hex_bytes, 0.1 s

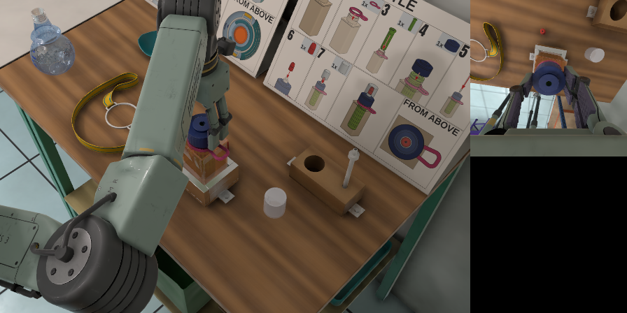R -57 701 588, 0 100 1, 81 0 -58, 53. Camera 863, 0 80 60, 100 0 0

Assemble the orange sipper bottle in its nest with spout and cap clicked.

80080080080C811A8FA26
